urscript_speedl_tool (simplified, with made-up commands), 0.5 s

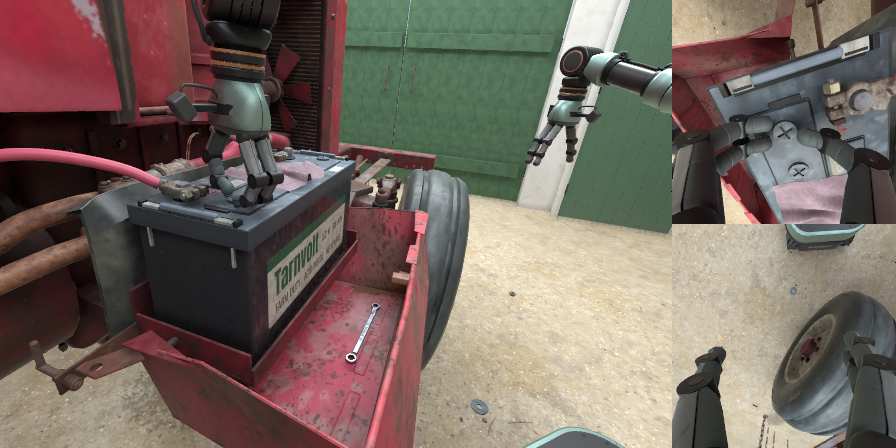R 594 168 917, 0 100 0, -92 0 -40, 126, tips 0 -75 146, 12 74 147, -12 74 147. L -121 157 425, -7 100 1, -76 -5 65, 23, tips 0 21 130, 12 -19 131, -12 -19 131. Camera 1010, 2 40 92, 100 -6 0

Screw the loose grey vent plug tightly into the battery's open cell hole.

right: speedl(in_tool([0.000, 0.000, 0.000, 0.00, 0.00, 0.00]), a=5)
right: rq_move(0)
right: set_thumb([0.000, 0.000, 0.000])
right: set_index([0.000, 0.000, 0.000])
right: set_middle([0.000, 0.000, 0.000])
left: speedl(in_tool([0.000, 0.001, -0.022, -0.03, 0.01, -0.40]), a=5)
left: rq_move(192)
left: set_thumb([0.000, 0.008, -0.001])
left: set_index([0.000, -0.008, 0.000])
left: set_middle([0.000, -0.008, 0.000])
